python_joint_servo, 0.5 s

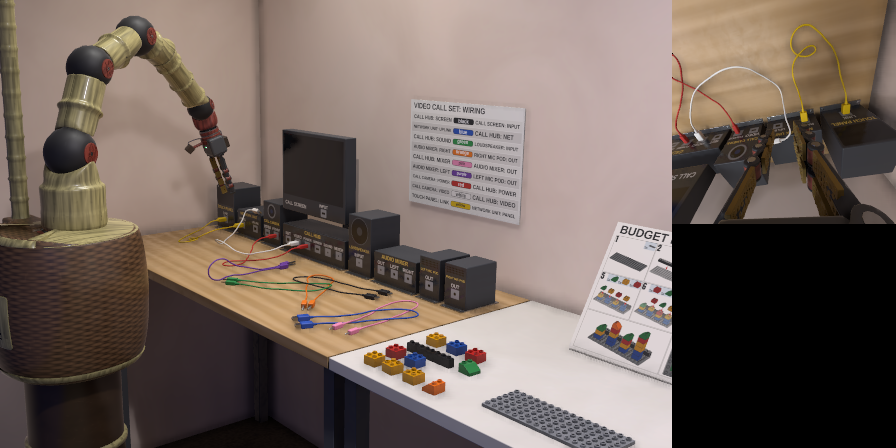R joints -28 25 33 69 -19 41 56, 707 291 984, 30 -8 -95, 26 97 0, 31. Torso joints 252. Base. Camera -859 -1937 1451, 66 72 -21, 74 -68 0
arm.servo_j([-0.485, 0.443, 0.576, 1.199, -0.332, 0.707, 0.974])
arm.gripper.move(0.031)
torso.move(0.252)
base.move(0.000, 0.000, 0.000)

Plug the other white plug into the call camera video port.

arm.servo_j([-0.468, 0.589, 0.503, 1.037, -0.306, 0.904, 1.313])
arm.gripper.move(0.035)
